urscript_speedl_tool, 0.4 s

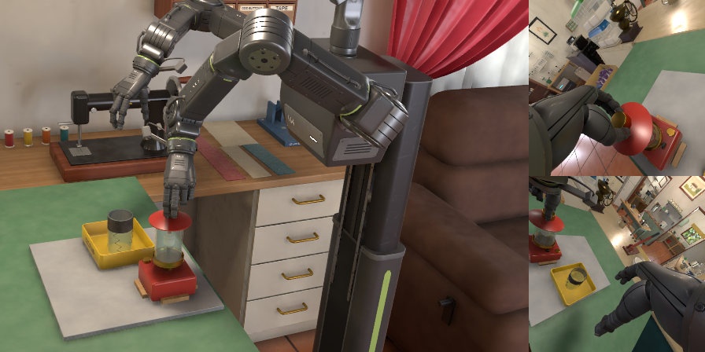R -244 645 1610, 0 100 -1, -59 0 -81, 78, tips 13 -6 105, 20 85 105, 5 84 105, -8 34 55, -18 32 50. L -117 729 1349, 0 100 0, -6 0 100, 24, tips 14 -22 104, 19 -58 105, 5 -58 104, -8 -34 53, -17 -33 48. Base. Camera 1793, 5 42 90, 99 -11 0

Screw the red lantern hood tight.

speedl(in_tool([0.001, 0.002, 0.000, 0.00, 0.00, 0.00]), a=5) # right
rq_move(8) # right
set_thumb([0.000, 0.000, 0.000]) # right
set_index([0.000, 0.000, 0.000]) # right
set_middle([0.000, 0.000, 0.000]) # right
set_ring([0.000, 0.000, 0.000]) # right
set_little([0.000, 0.000, 0.000]) # right
speedl(in_tool([0.001, -0.002, 0.001, -0.01, 0.00, 2.05]), a=5) # left
rq_move(227) # left
set_thumb([-0.009, 0.039, 0.028]) # left
set_index([0.003, -0.018, 0.009]) # left
set_middle([0.000, -0.016, 0.011]) # left
set_ring([0.000, 0.000, -0.005]) # left
set_little([-0.001, 0.000, -0.006]) # left
set_base([0.000, 0.000, 0.000])
